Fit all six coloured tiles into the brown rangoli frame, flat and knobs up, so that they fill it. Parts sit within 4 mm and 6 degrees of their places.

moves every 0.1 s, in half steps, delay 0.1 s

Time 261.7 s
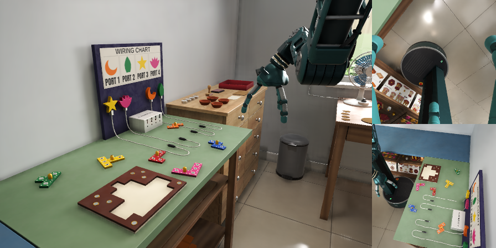C520 R572562456500600502597500474148t500416653i573542653m427542653e573515387

hold
R496500499504500501500t500506500i495497500m505497500
R489498497509502503500t500512500i490494500m510494500
R481496494521502506500t500511500i490494500m510494500
R475494489530502509500t500509500i491495500m509495500
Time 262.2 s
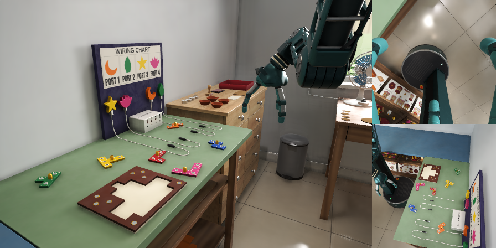C520 R569561456498599510596505473130t500426653i564537653m436537653e572518382

R468494485542504513500t500506500i491495500m509495500
R459494484552506516500t500505500i491495500m509495500
R449492481555506520500t500505500i491495500m509495500
R443490481556506522500t500507500i491495500m509495500
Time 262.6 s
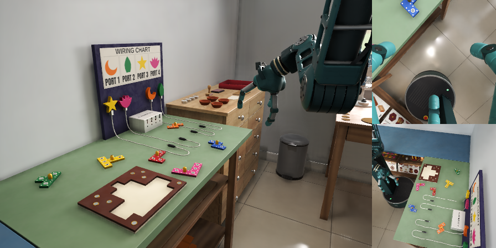C520 R560559454488589545594525475110t500434653i553531653m447531653e567527361

R432488480552506523500t500508500i491495500m509495500
R422486480544506525500t500508500i490494500m510494500
R413484478532506525500t500508500i490494500m510494500
R406482477515506525500t500508500i490494500m510494500
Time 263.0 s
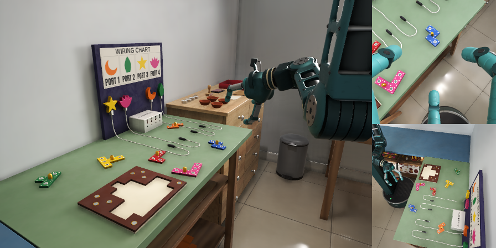C520 R543556450478567571586547482086t500444653i542524653m458524653e562530341

R401480476499506523500t500508500i490494500m510494500
R404480477488504521500t500509500i489494500m511494500
R411480479488502521500t500512500i489494500m511494500
R420482482494502521500t500512500i489493500m511493500
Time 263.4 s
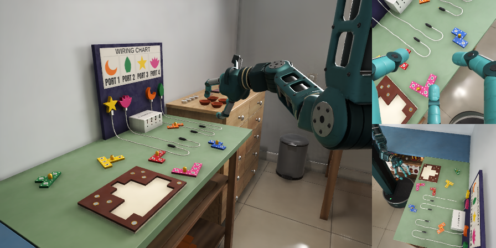C520 R523551446470566569577560476059t500455653i530517653m470517653e562530336

R434486484503502520500t500513500i490494500m510494500
R449488487508502516500t500513499i494497499m506497499
R465494489508502512500t500513499i497498499m503498499
R478496492507502508500t500505498i493496497m507496497
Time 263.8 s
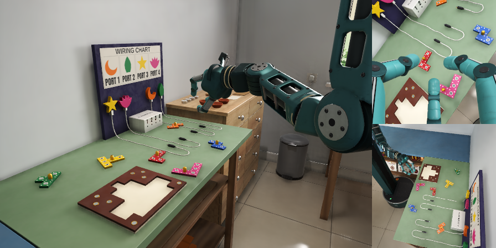C520 R511549443464560572569569477034t500472652i521512652m479512652e563530334

R489498497506500504500t500511495i482490491m518490491
Rt500503501i500500501m500500501
Rt500506499i495497498m505497498
Rt500512496i489494494m511494494
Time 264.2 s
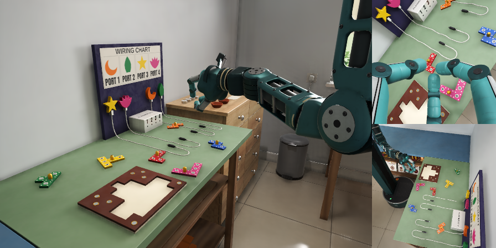C520 R509548443463557573567571479019t500479651i514508650m486508650e563530334

Rt500498501i507504502m493504502
B500500495
B500500483
B500500467
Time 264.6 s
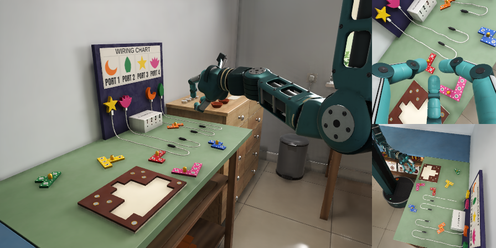C520 R511548444464557574567571477027t500477652i518511651m482511651e563530334

B500500452
R503500501 B500500441
B500500434
R503500501 B500500431
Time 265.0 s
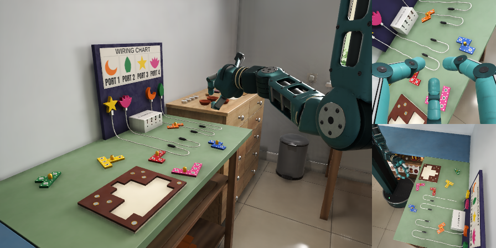C520 R531548454477557579562571467030t500477652i520512652m480512652e564530337

R500500500500502500500 B500500432
R500500500 B500500437
B500500446
B500500459
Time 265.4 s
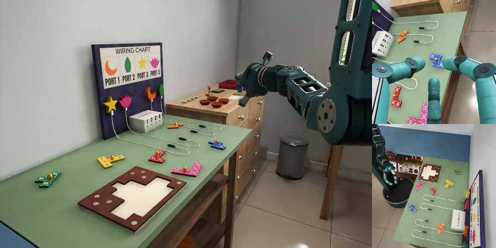C520 R555548461493557582554571455030t500477652i520512652m480512652e565530340

B500500475
R497500499 B501500490
R496500499500498500500 B509500499
R496500499 B522500501
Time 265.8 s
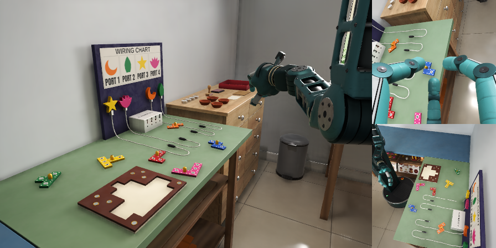C520 R561548462496557582552571453030t500477652i520512652m480512652e565530342

B537500501
B548500500
B555500500
B558500500
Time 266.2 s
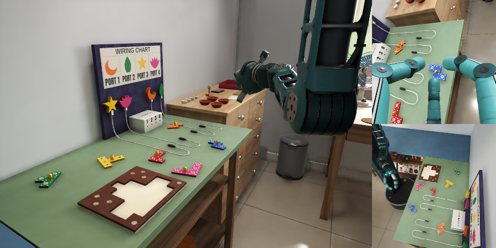C520 R547548477496557582552571453030t500477652i520512652m480512652e552530356

B557500500
B551500500
B541500499
B528500499
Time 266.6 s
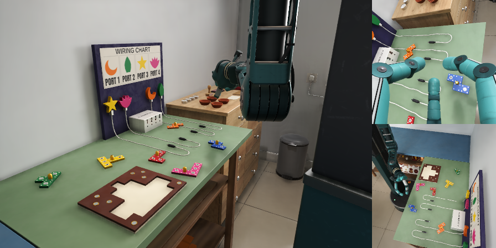C520 R532549494496557582553571453030t500477652i520512652m480512652e537530372

B513500500
B503500507
B499500520
B499500536
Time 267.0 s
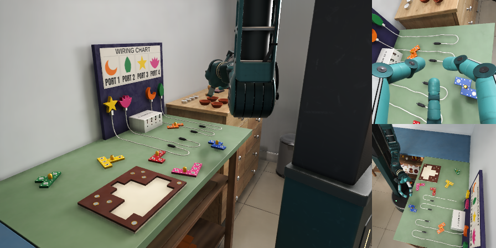C520 R527548495494557582553571454030t500477652i520512652m480512652e534530374

B499500550
R492502503 B500500561
B500500567
B500500569
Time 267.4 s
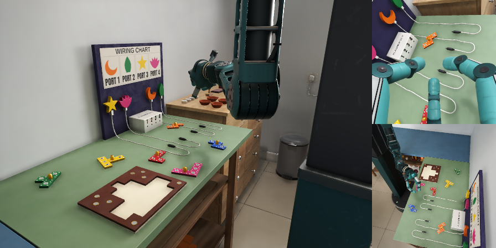C520 R504549490480557579561571464030t500477652i520512652m480512652e533530371

R501498497 B500500567
B500500562
B500500552
B500500539
